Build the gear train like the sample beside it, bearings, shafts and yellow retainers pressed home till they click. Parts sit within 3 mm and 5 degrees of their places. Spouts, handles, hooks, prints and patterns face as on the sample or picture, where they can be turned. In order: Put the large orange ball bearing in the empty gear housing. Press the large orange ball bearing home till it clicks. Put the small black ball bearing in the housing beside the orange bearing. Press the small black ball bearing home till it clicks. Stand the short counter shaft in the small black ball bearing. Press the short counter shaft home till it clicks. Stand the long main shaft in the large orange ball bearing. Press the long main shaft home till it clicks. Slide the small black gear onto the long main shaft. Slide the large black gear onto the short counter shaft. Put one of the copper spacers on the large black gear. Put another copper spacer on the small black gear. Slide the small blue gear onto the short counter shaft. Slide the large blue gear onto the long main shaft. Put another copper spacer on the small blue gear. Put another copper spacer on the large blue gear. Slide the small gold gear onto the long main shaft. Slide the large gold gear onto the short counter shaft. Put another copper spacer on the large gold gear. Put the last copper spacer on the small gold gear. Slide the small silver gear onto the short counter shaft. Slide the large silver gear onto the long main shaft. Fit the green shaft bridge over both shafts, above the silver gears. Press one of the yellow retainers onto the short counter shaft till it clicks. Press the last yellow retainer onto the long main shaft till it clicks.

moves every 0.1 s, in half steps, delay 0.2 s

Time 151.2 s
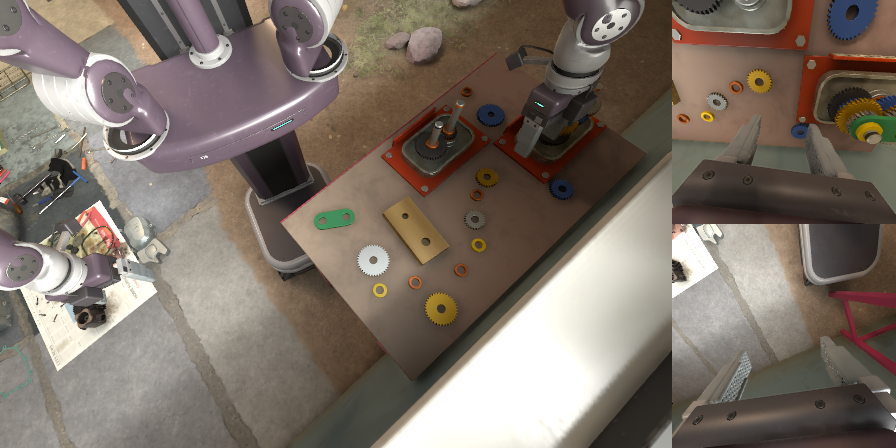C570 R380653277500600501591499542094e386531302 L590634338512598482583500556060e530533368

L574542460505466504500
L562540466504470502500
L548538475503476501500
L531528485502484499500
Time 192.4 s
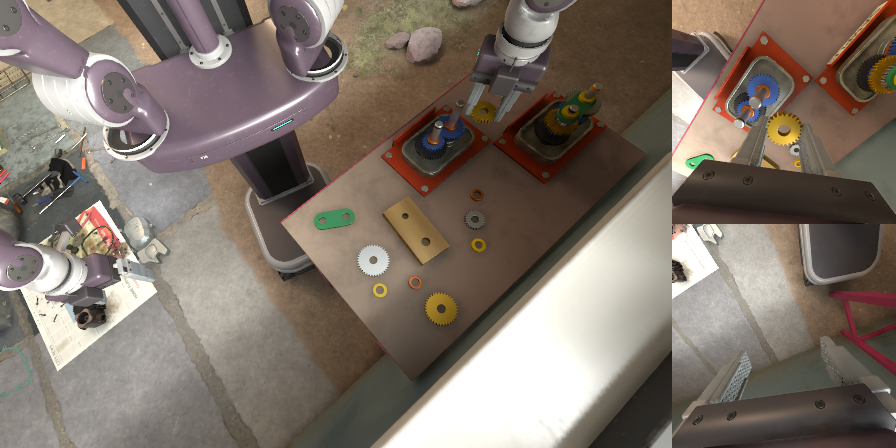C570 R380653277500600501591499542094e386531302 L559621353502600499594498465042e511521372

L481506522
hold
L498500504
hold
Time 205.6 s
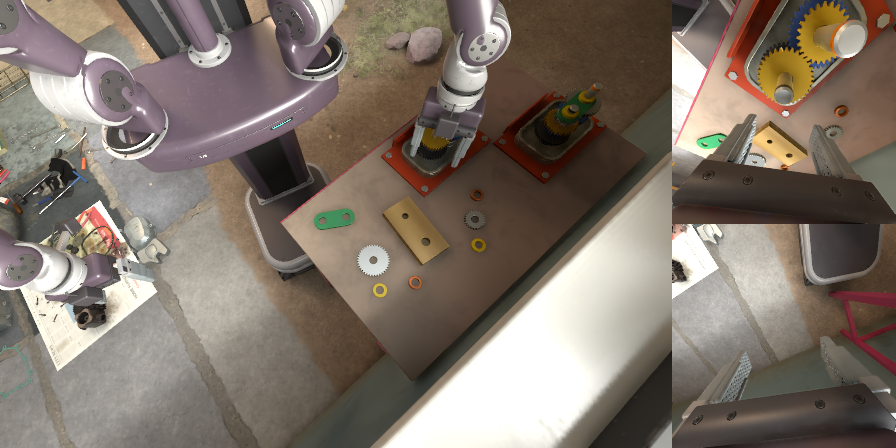C570 R380653277500600501591499542094e386531301 L539637334493598481594499465072e509525367

L484516403507504496500
L483516401508504497500
L483518401508504497500
L484520403507504496500
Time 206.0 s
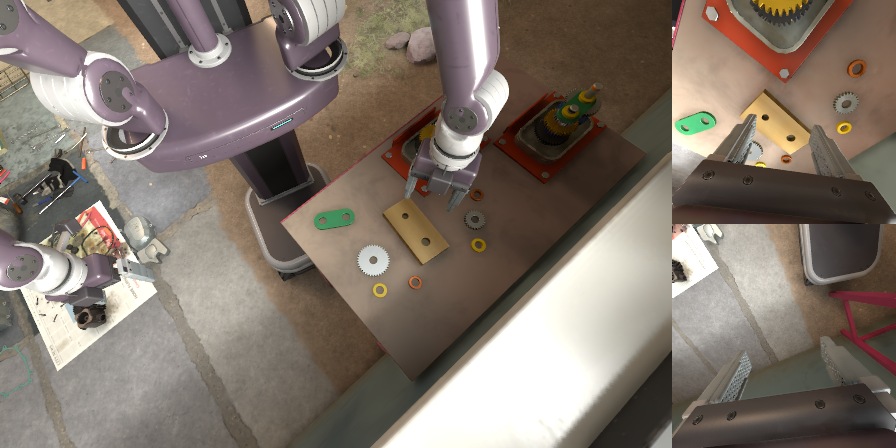C570 R380653276500600501591499542094e386531301 L536641312496599488593499462072e510530351

L484520403507504496500
L485520412505504497500
L488522427505504497500
L491520446
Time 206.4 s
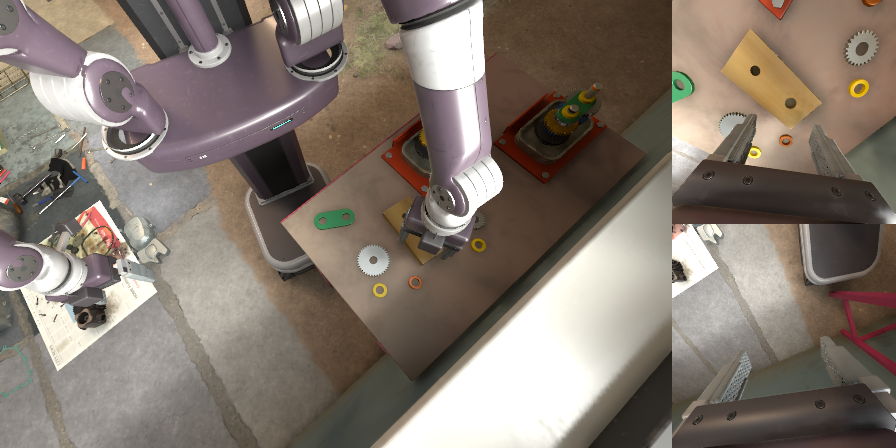C570 R380653276500600501591499542094e386531301 L532645290499600496591500460072e508539335

L493516468501502497500
L497510485
L501504497500500500500
L501500502
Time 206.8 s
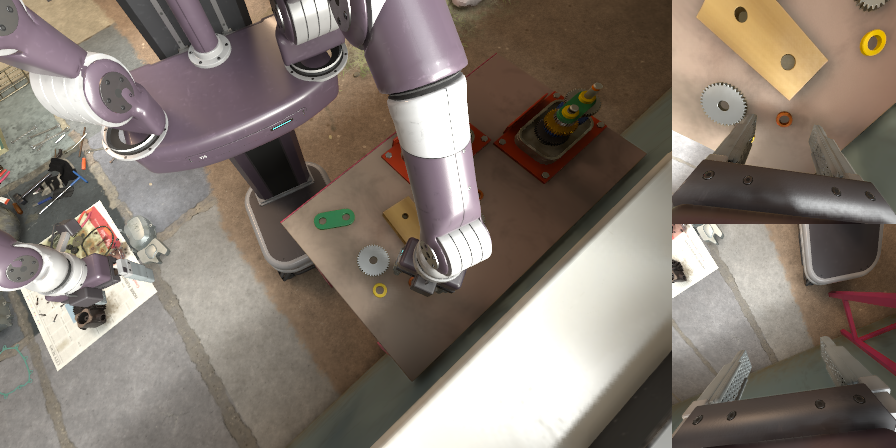C570 R380653276500600501591499542094e386531301 L530649277501600499591499458072e507547326

hold
hold
L500510500498500501471
L500524500
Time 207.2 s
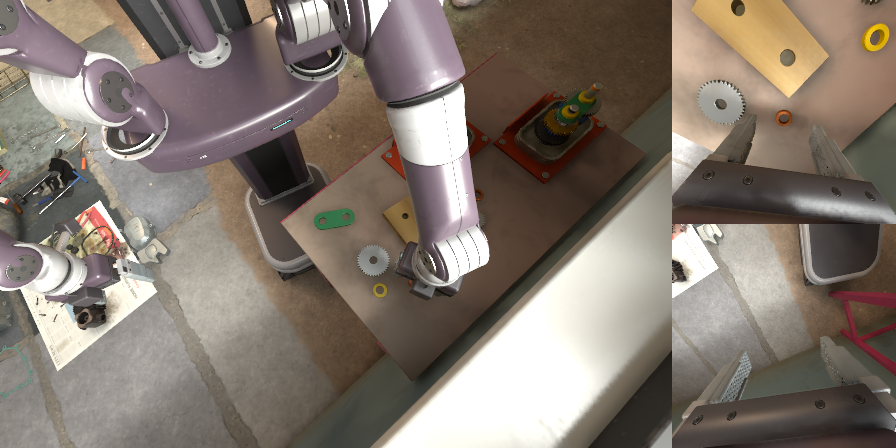C570 R380653276500600501591499542094e386531301 L529650277501600499591499458072e507548325

L499532503
L501530504
L501522502
L501514502
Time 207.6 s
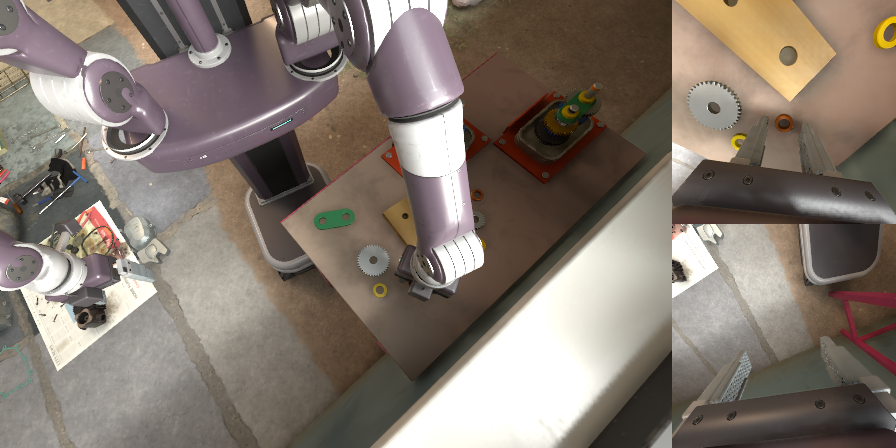C570 R380653276500600501591499542094e386531301 L529656277500600499591499458043e508551324

hold
hold
hold
L498498501499500498460
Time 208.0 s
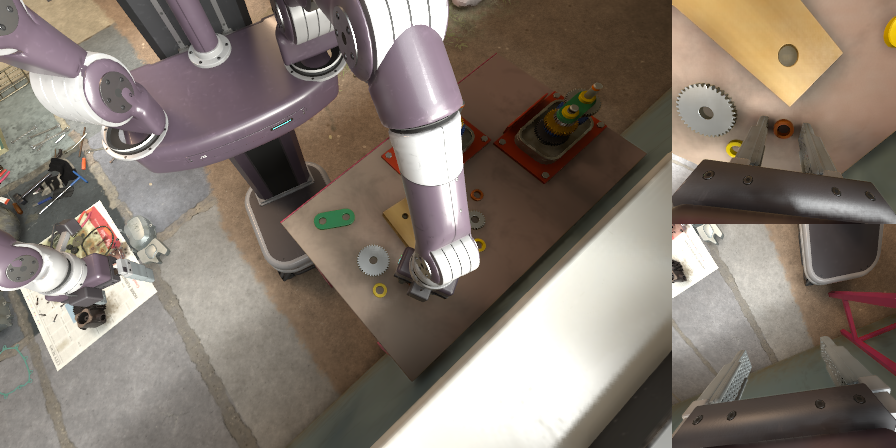C570 R380653276500600501591499542094e386531301 L530658277500600499591499458043e509553323

L498498501500500500460
L499498503500500500460
L501498502500500500490
L502492503500500500490
L502482506500500500490
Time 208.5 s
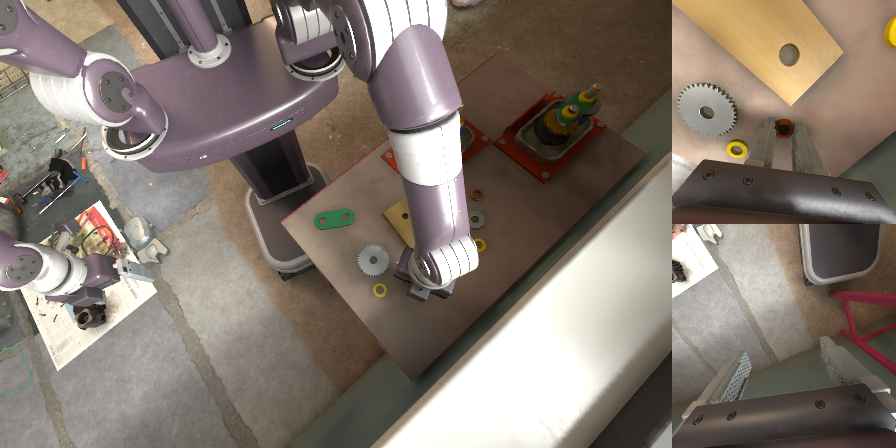C570 R380653276500600501591499542094e386531301 L529658277501600499591499458025e508553323

L503468519
L506456542
L509452564500502500500
L512454580
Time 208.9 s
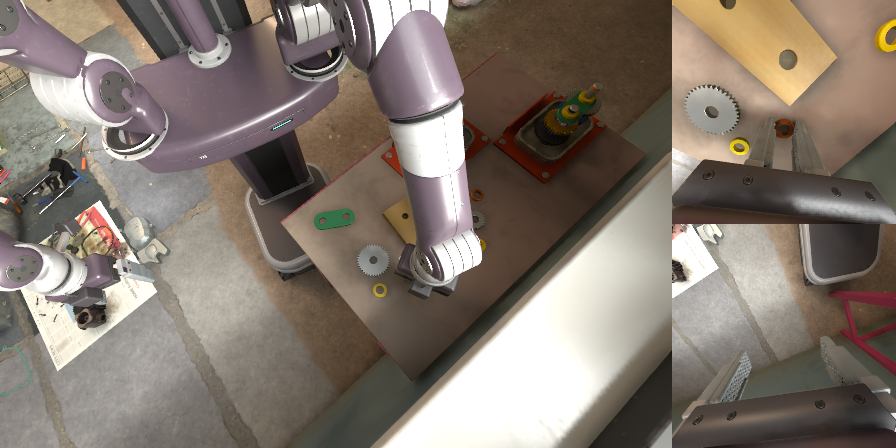C570 R380653276500600501591499542094e386531301 L530655278501600499591499458025e508550325

L515456588503502501500
L515460588503504501500
L515464588
L515464591
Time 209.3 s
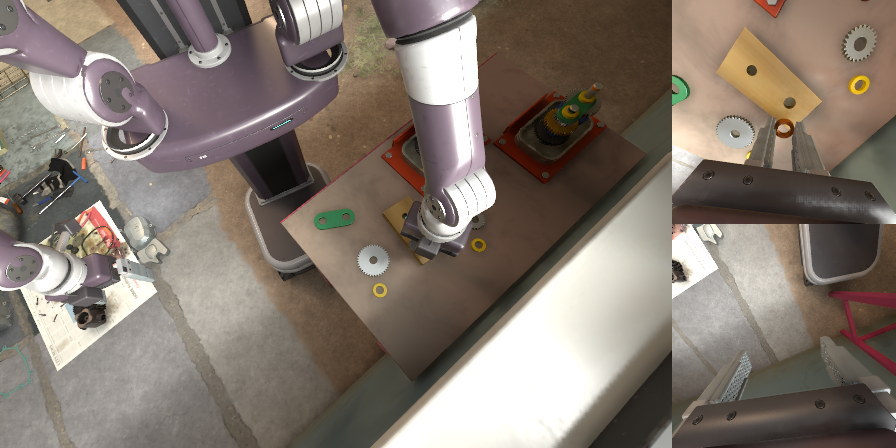C570 R380653277500600501591499542094e386531301 L533645294501600498590498456025e508538337

L516464593503502501500
L516466593
L515468591502504499500
L515468591
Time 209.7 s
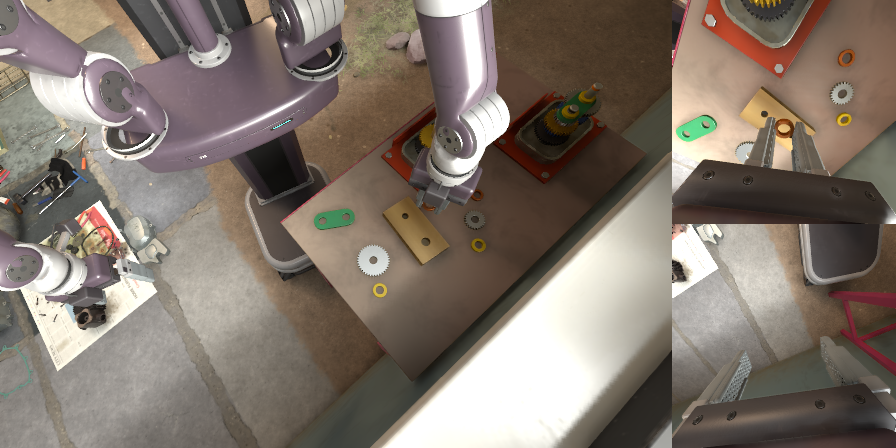C570 R380653276500600501591499542094e386531301 L536637313501600498589499455025e507528351

L516468593503502501500
L516468593501502502500
L513474585
L511480574503502501500
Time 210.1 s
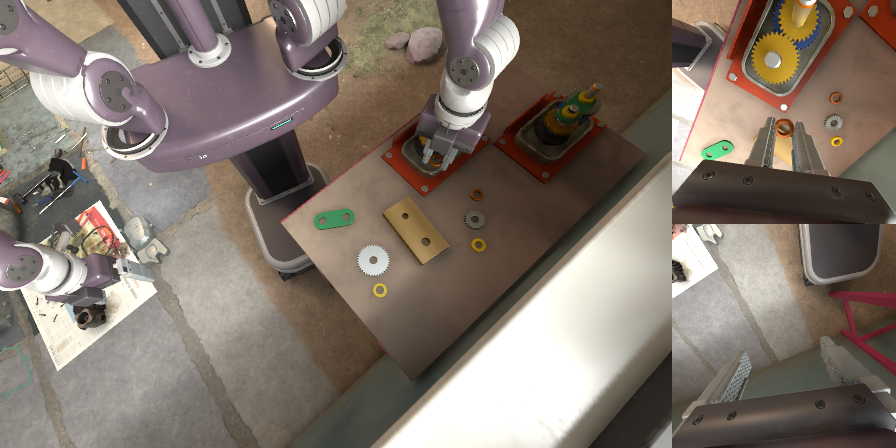C570 R380653276500600501591499542094e386531301 L540630333501600498588499453025e504521364

L510488556
L507498536502502499500
L503502519
hold
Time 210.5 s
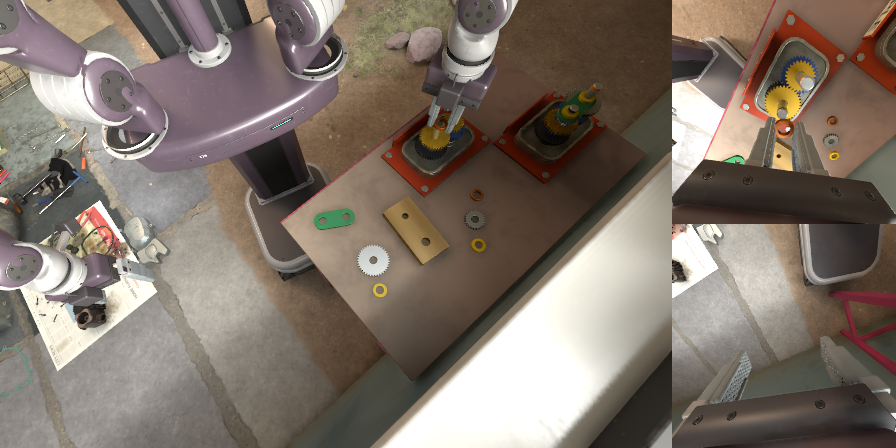C570 R380653277500600501591499542094e386531301 L542626349500600498588499452025e501518373

hold
hold
L499506503
L499514503
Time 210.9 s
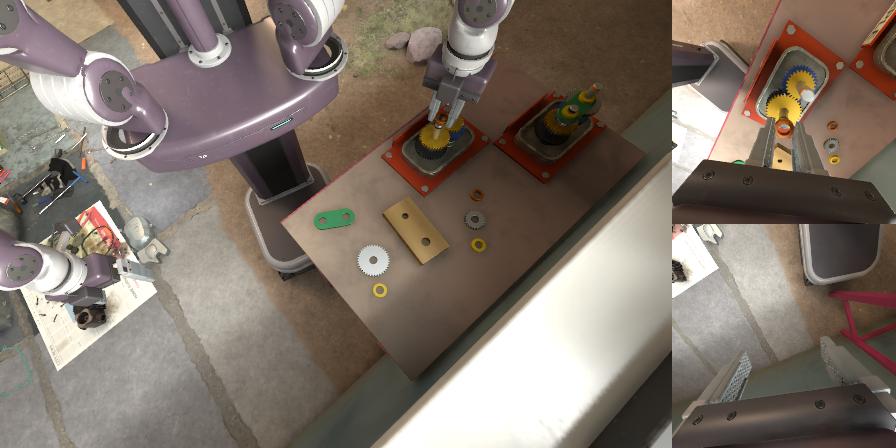C570 R380653277500600501591499542094e386531301 L543626351501600499587499451025e501518374

L500514500
L500510500
L498508501
L499506503
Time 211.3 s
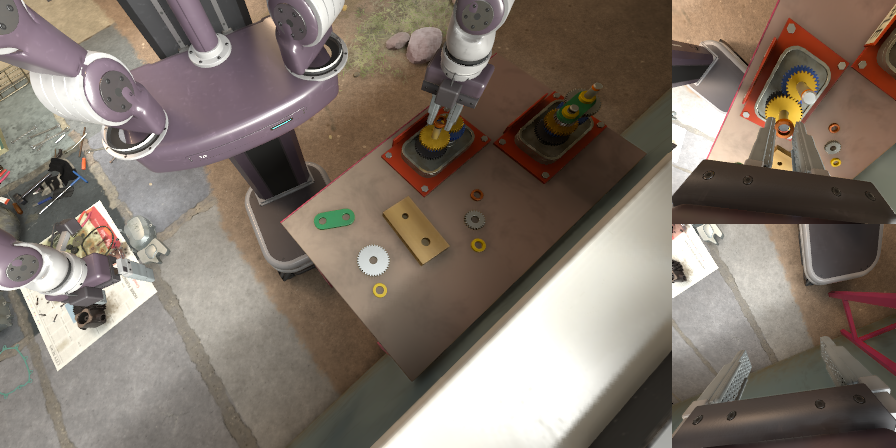C570 R380653277500600501591499542094e386531301 L543629351501600499587499451025e503519373

hold
hold
L498504501
L498502501
L497502499
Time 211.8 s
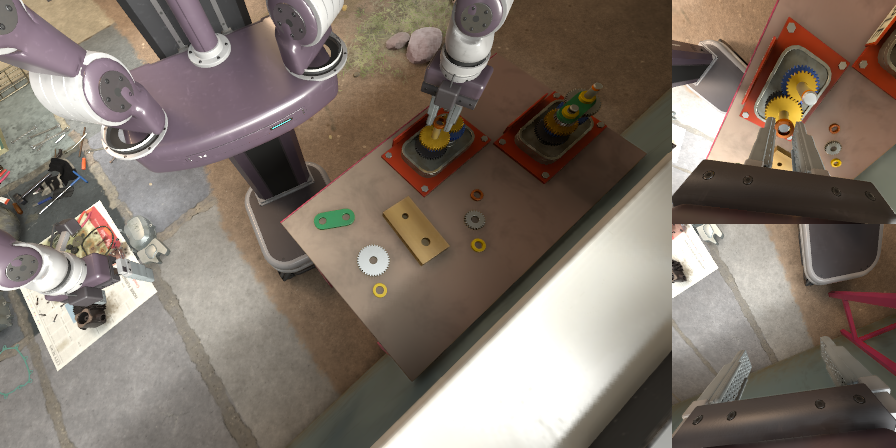C570 R380653277500600501591499542094e386531301 L543630351501600499587499451025e503519372

L496498501
L498500501
L499500503
hold
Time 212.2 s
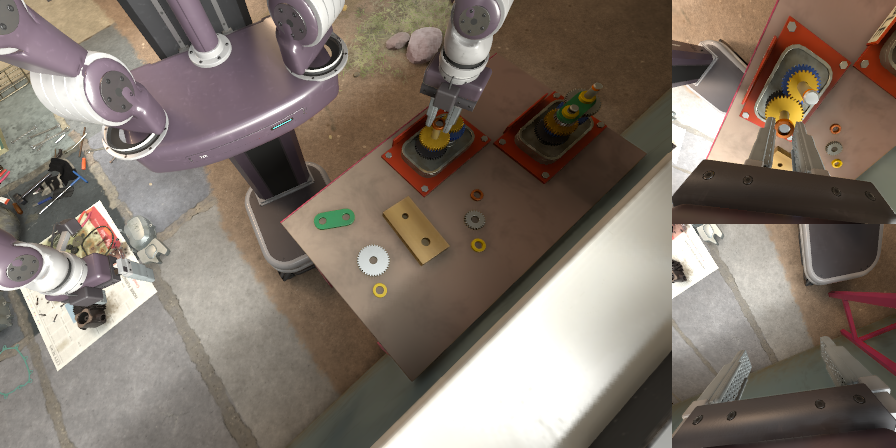C570 R380653277500600501591499542094e386531301 L542630351501600499587499451025e503519372

hold
L500512500
L500526500
L501532502
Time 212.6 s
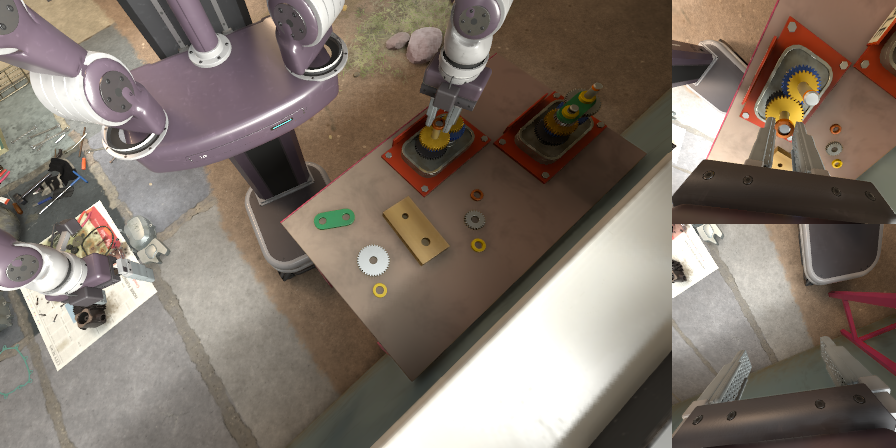C570 R380653276500600501591499542094e386531301 L543630351501600499587499451025e503519372

L499534503
L498526501
L498514501
hold
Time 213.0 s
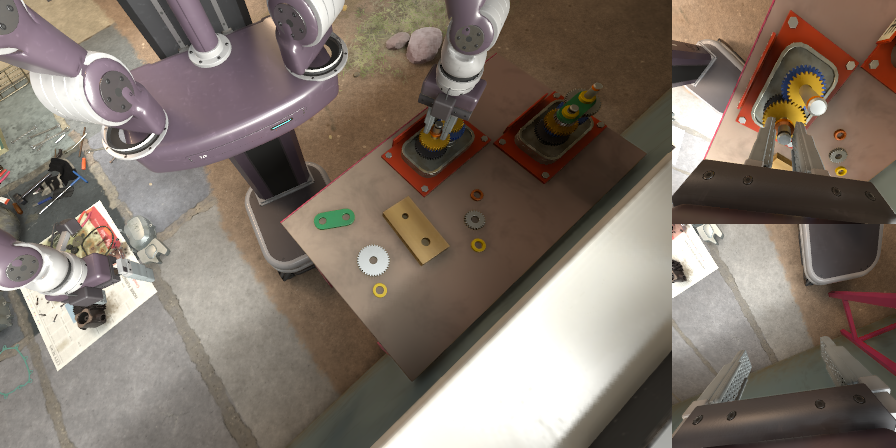C570 R380653276500600501591499542094e386531301 L543637351500600499587499451025e508523370

L499500503
hold
hold
L500500500502500499517
hold
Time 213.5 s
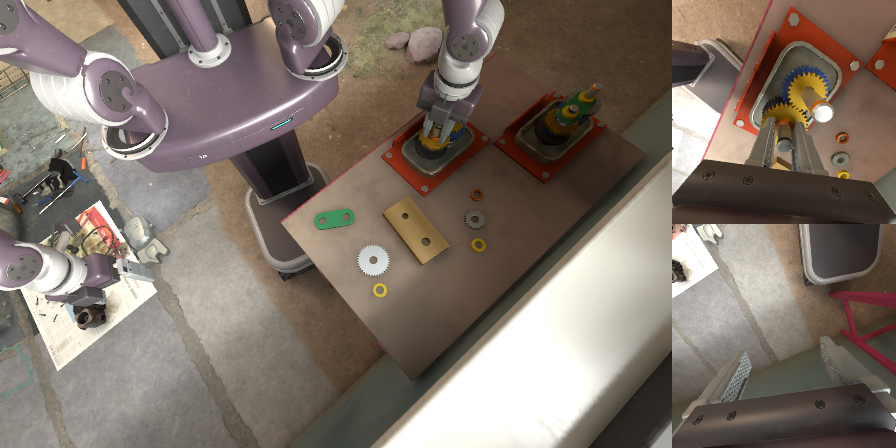C570 R380653277500600501591499542094e386531301 L543639351501600499587499451025e509524369

L498498501500500500500
hold
L501496502
L501486502
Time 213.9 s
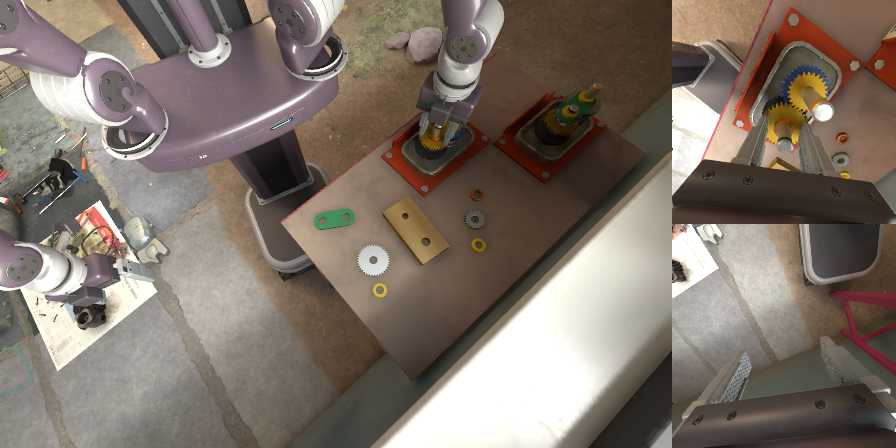C570 R380653276500600501591499542094e386531301 L543639351501600499587499451042e509524369

L502470499
L506446494500498500500
L513432487
L535452465500496500500
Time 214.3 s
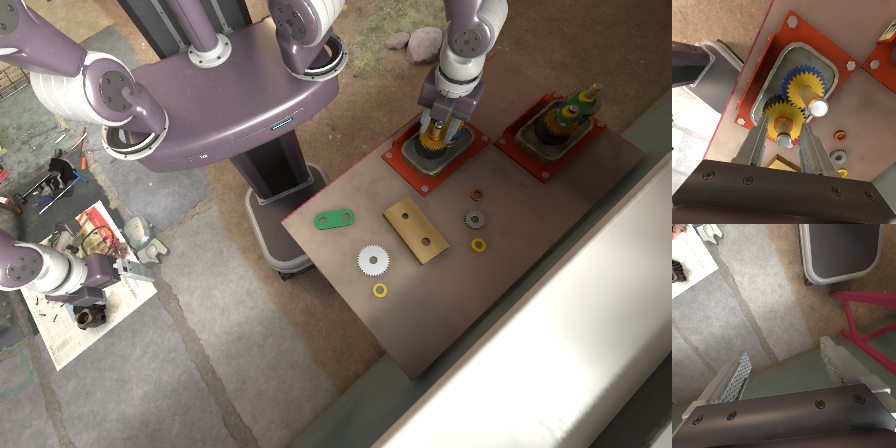C570 R380653276500600501591499542094e386531301 L543636351501600499587499451042e507522370

L553486443
L559528437501496502500
L557556438500496500500
L555570442497496499500
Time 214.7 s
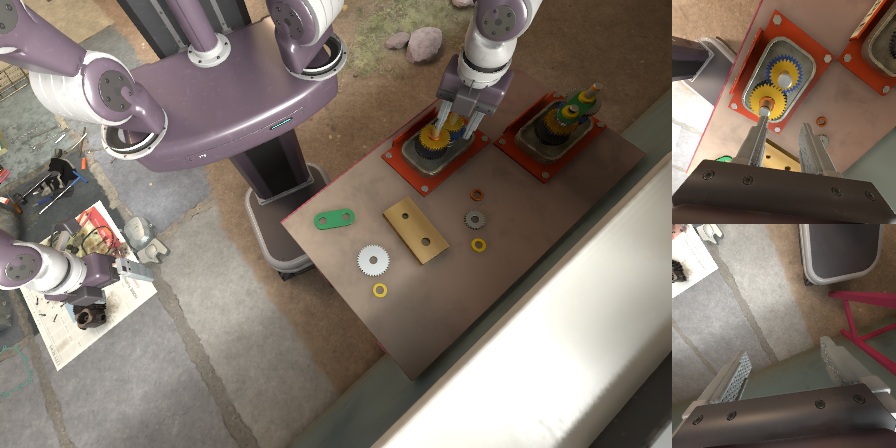C570 R380653277500600501591499542094e386531301 L550626344501600500588499453042e507521368

L550570448497496499500
L541564456499496498500
L532554465
L521540477
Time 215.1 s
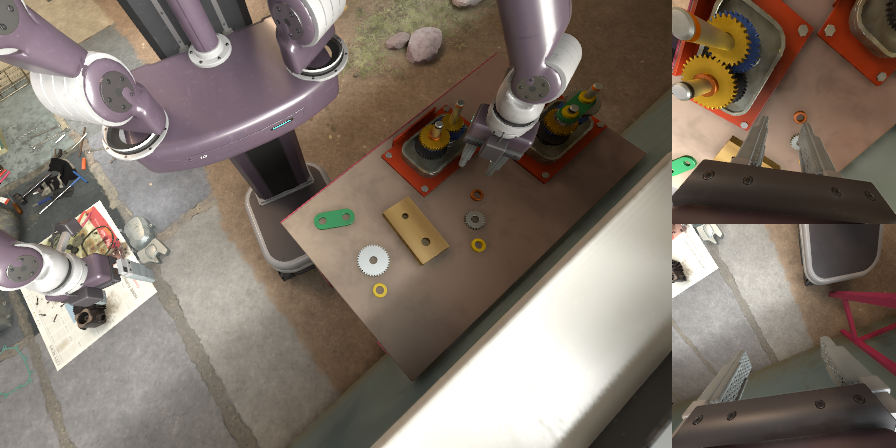C570 R380653276500600501591499542094e386531301 L562640330500600500590500456042e522533357

L511526491
L503512498499498498500
hold
hold
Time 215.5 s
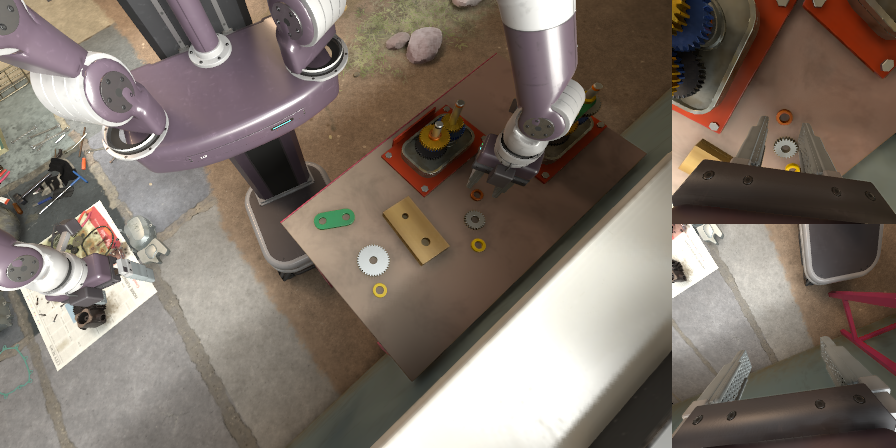C570 R380653276500600501591499542094e386531301 L567650325500600500590500457042e528541351

L498510501
L498522501
L498530501
L500532500
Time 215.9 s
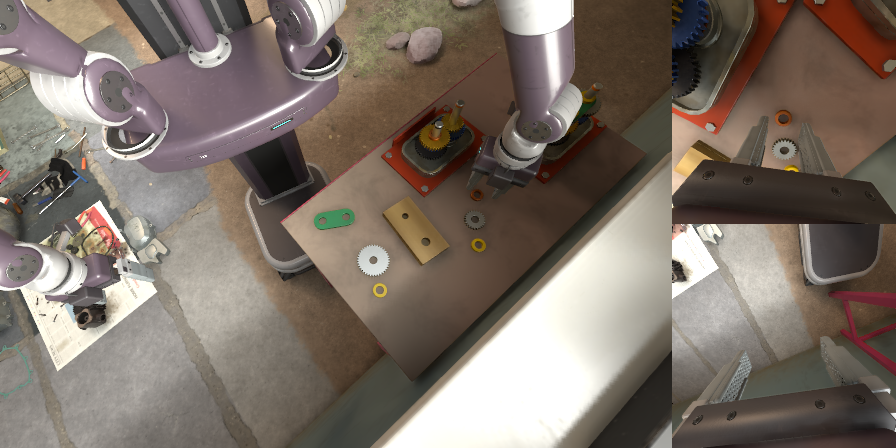C570 R380653277500600501591499542094e386531301 L567651325501600500591499458042e529542351

L501522502
L499512503
L498506501
hold
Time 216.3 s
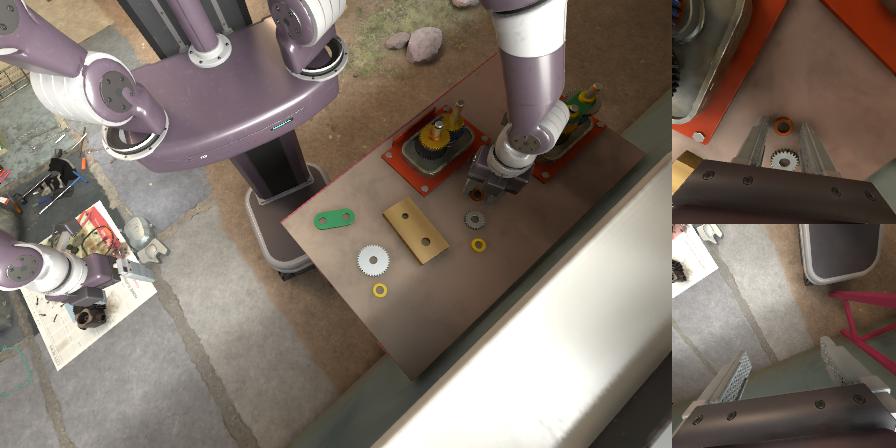C570 R380653276500600501591499542094e386531301 L567658324501600500591499458042e531546349

hold
hold
L499498503497502499460
L499498503497502499460
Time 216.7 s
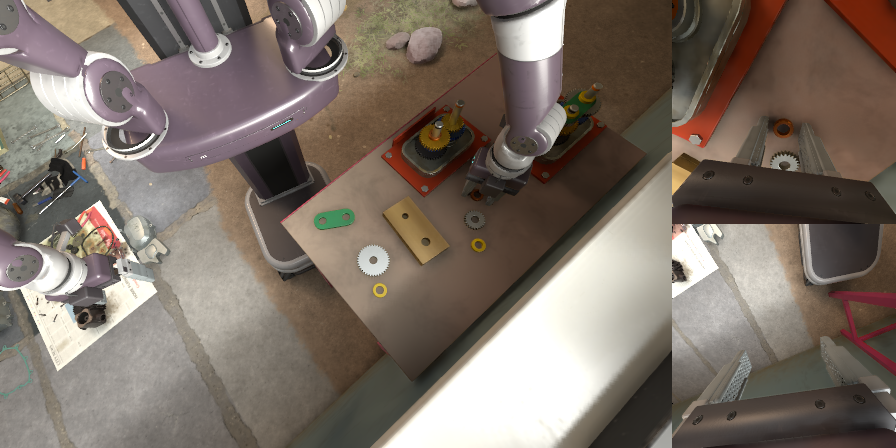C570 R380653276500600501591499542094e386531301 L567659324501600500591499458042e531547349

L499498503500500500467
hold
L498490501
L498478501
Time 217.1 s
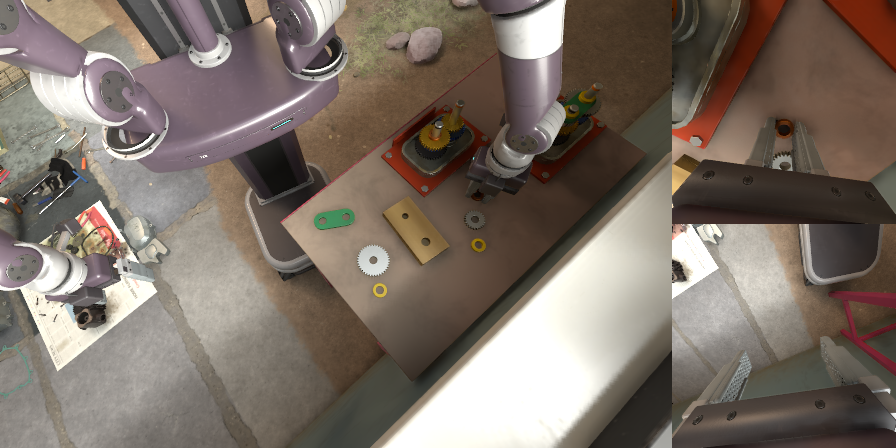C570 R380653277500600501591499542094e386531301 L567659325501600499590499457025e531547349

L495458511
L491436523500502500500
L484420537
L476416551501504502500
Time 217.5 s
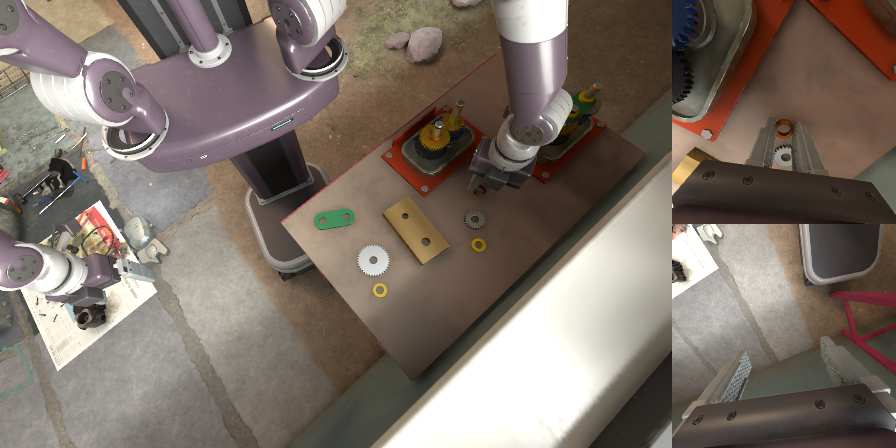C570 R380653276500600501591499542094e386531301 L567652326501600499590498457025e529543351

L473418564501504502500
L471424572501504502500
L469428576503504501500
L468432579503504501500
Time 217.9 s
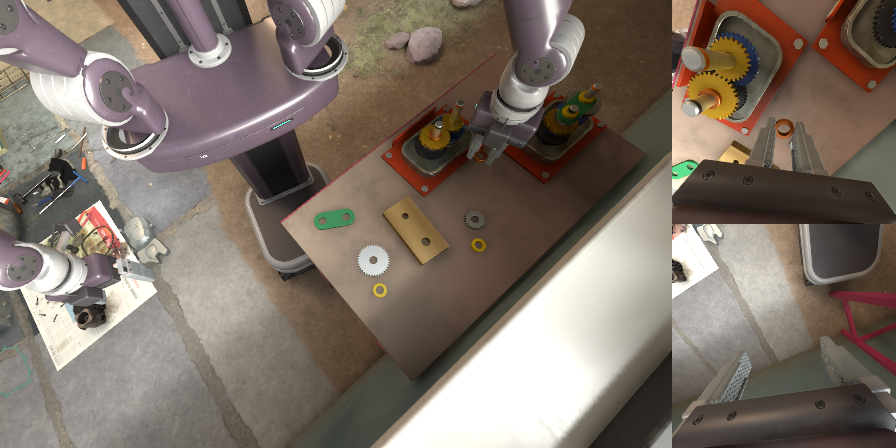C570 R380653277500600501591499542094e386531301 L562634338501600498589498455025e520529361

L469444576501504502500
L471462569501504502500
L479484552
L488504529
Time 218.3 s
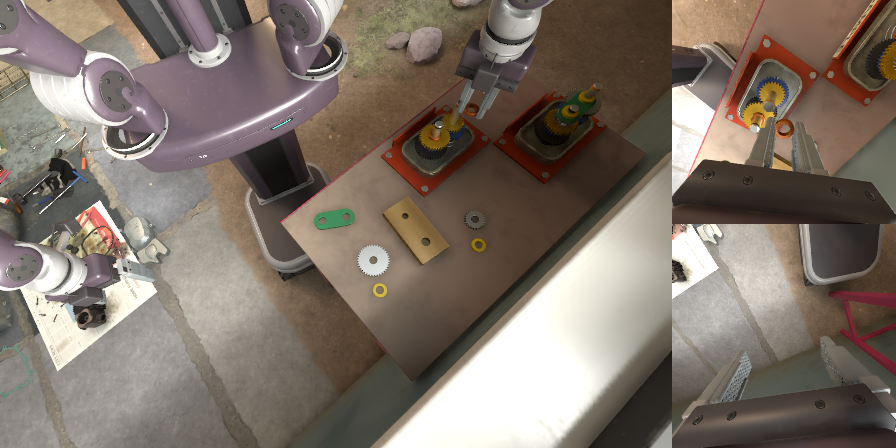C570 R380653277500600501591499542094e386531301 L555621354502600498588498452025e507519373

L496512512
L501506504
hold
hold
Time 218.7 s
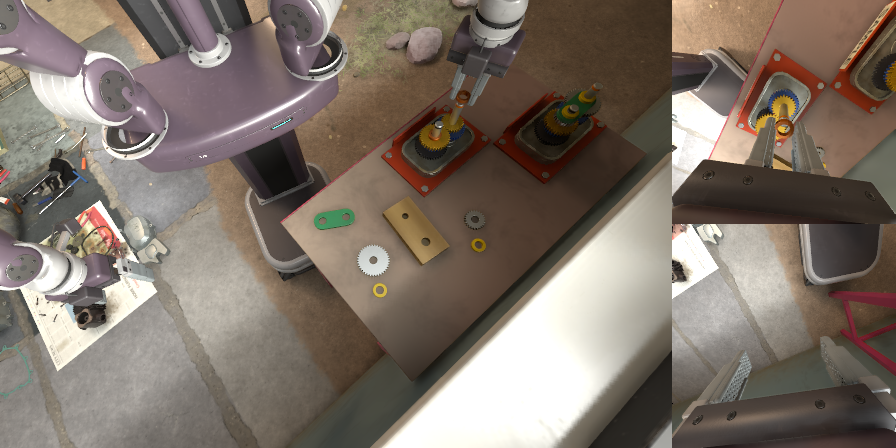C570 R380653277500600501591499542094e386531301 L553622360501600499587499451025e504518376

L498506501
L499514503
L499514503
L501512502502502499500
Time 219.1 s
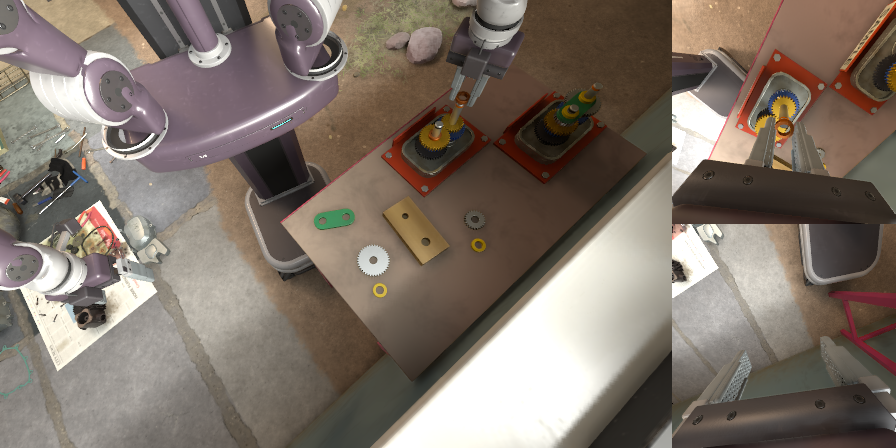C570 R380653277500600501591499542094e386531301 L553623360501600499587499451025e504518376

L500508500
L498504501500500500500
hold
hold
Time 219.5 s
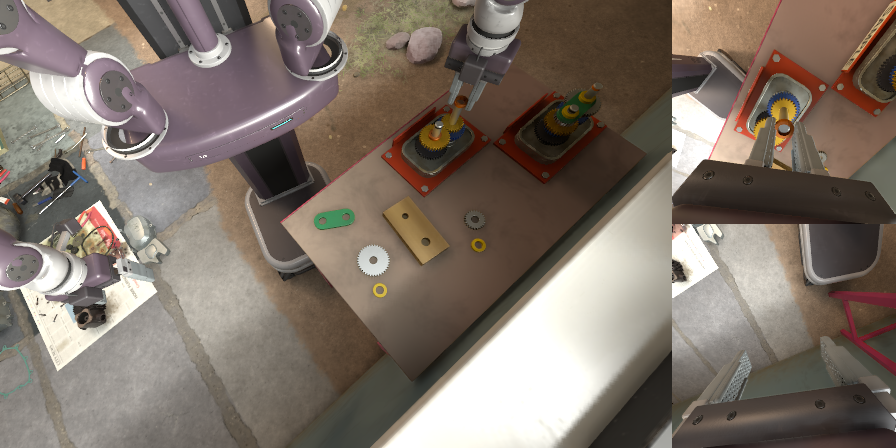C570 R380653277500600501591499542094e386531301 L553625360501600500587499451025e506519376

L500500500
hold
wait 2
L499510503
L499522503
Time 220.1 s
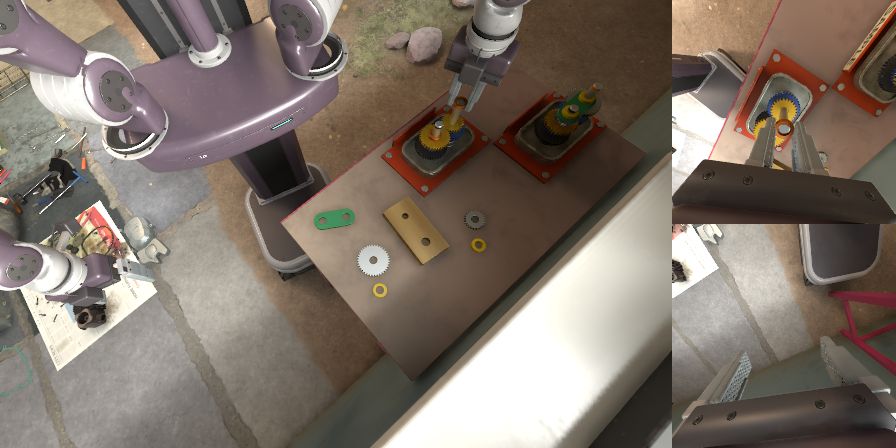C570 R380653277500600501591499542094e386531301 L553626360501600500587499451025e506519375

L498534501
L500544500
L500542500
L498534501
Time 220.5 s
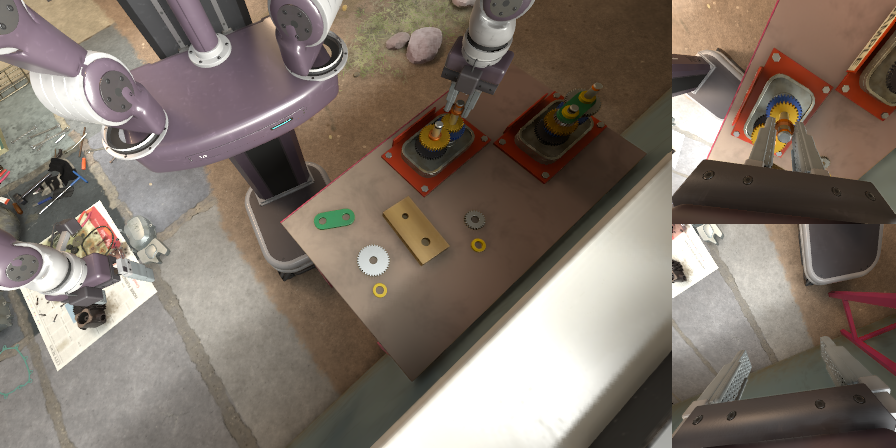C570 R380653277500600501591499542094e386531301 L553632360501600500587499451025e509521374

L499522503
L499512503
L498504501
L498500501
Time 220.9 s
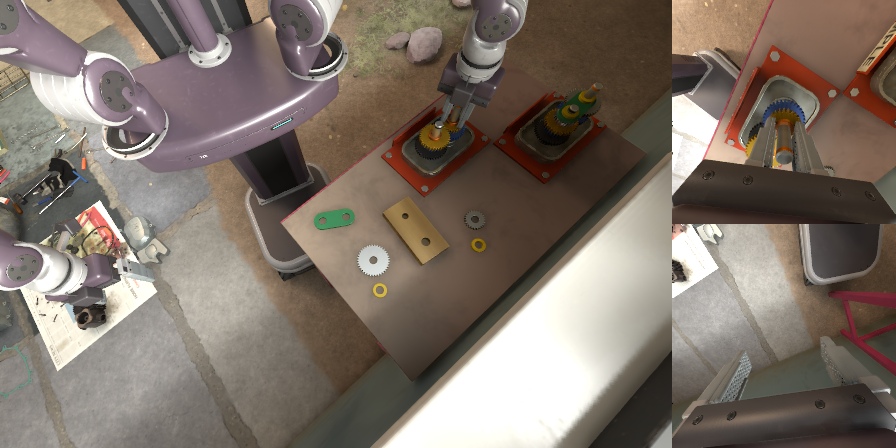C570 R380653277500600501591499542094e386531301 L553639360501600500587499451025e514525373

hold
hold
L500498500500500500530
hold
hold
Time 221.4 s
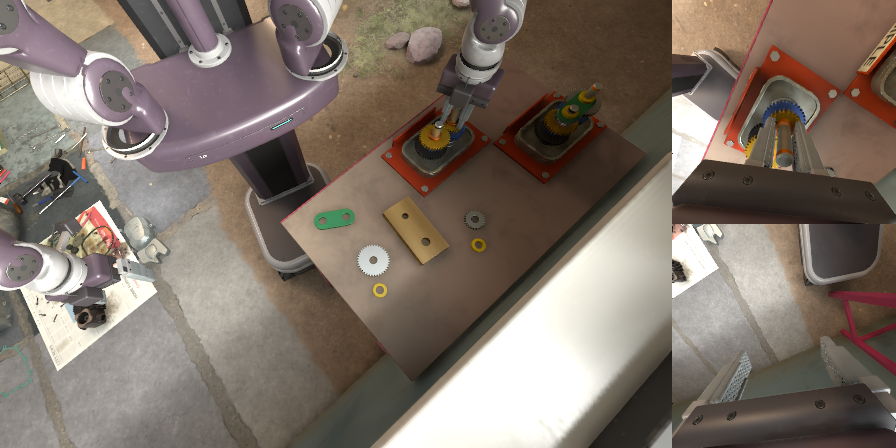C570 R380653277500600501591499542094e386531301 L553639360501600500587499451025e515525373

hold
L499492503
L498482501
L501462497
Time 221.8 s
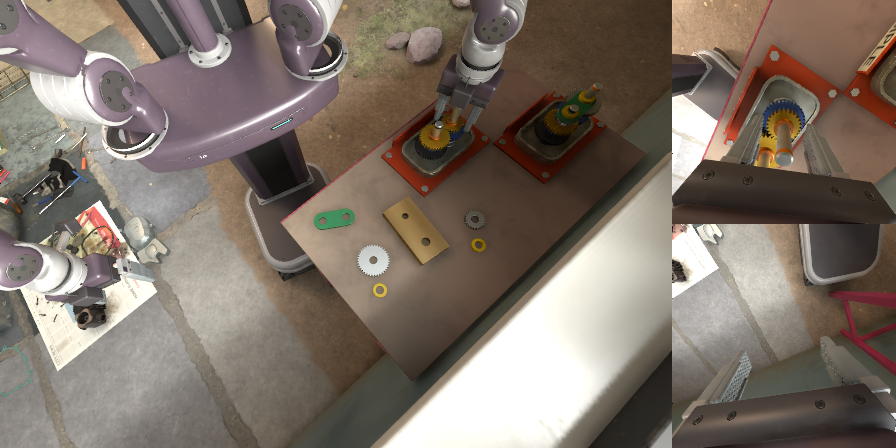C570 R380653277500600501591499542094e386531301 L553639360501600500587499451055e515525372

L503436493500498500500
L506426479
L507430457498498501500
L513454436499498503500
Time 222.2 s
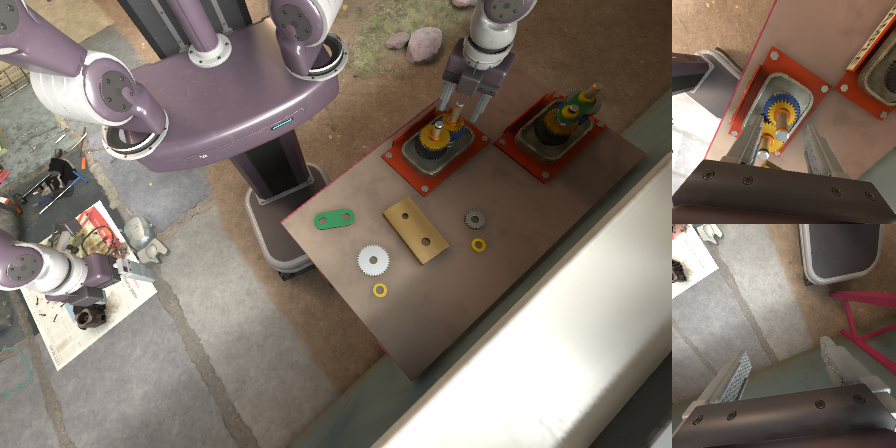C570 R380653277500600501591499542094e386531301 L553629359501600500587499452055e510521374

L518494419501496502500
L521528412
L519548416498498501500
L516556422497498499500
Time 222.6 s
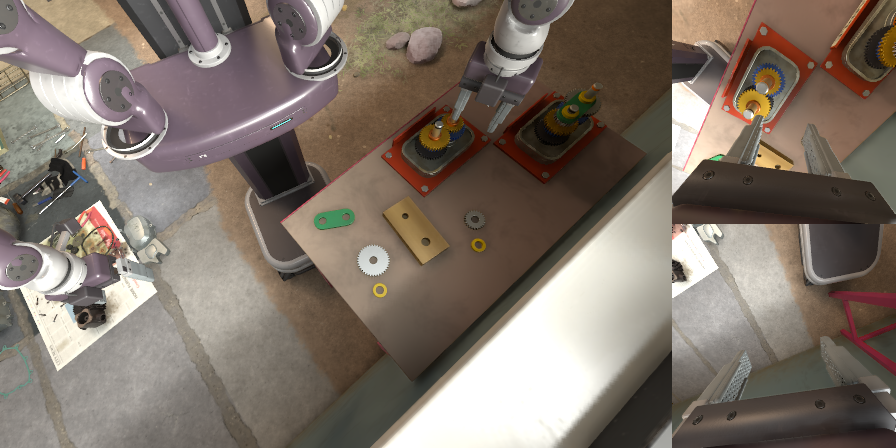C570 R380653277500600501591499542094e386531301 L556622343501600501589499454055e508520370

L515558425497498499500
L514560426497496499500
L515564428
L514560433499498498500
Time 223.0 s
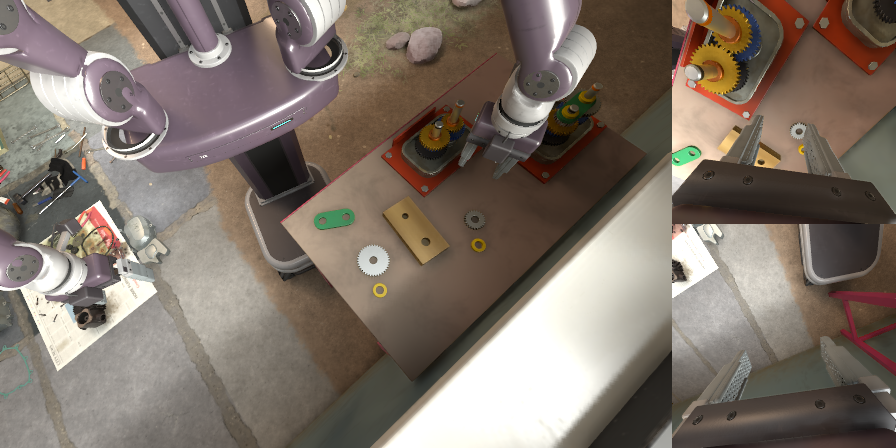C570 R380653276500600501591499542094e386531301 L560634326500600500589500455055e518529357

L511552445
L508542461497498499500
L503528479
L501516490
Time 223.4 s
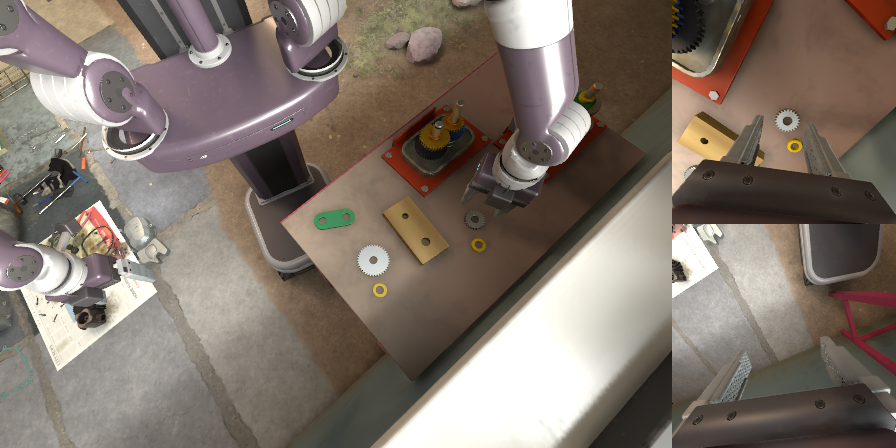C570 R380653276500600501591499542094e386531301 L563647312501600501590500457055e525540346

hold
hold
hold
L499506503500504500500
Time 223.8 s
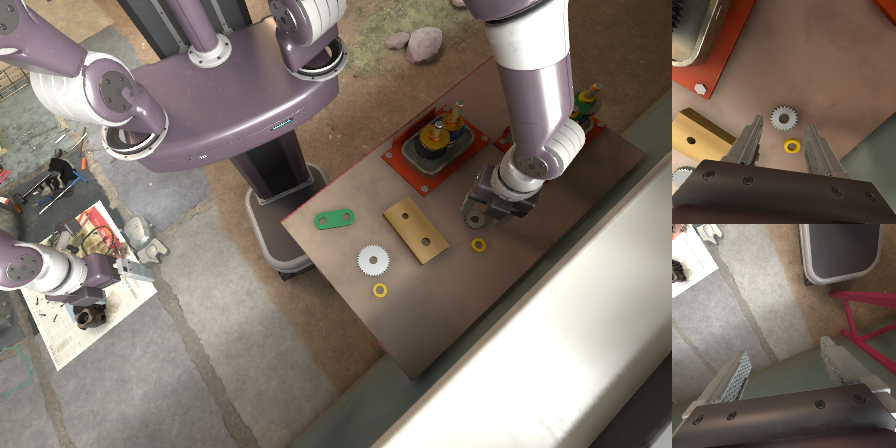C570 R380653277500600501591499542094e386531301 L563650310501600500590499457055e526544343

L499512503500510500500
L501520502500514500500
L500526500500516500500
L498526501
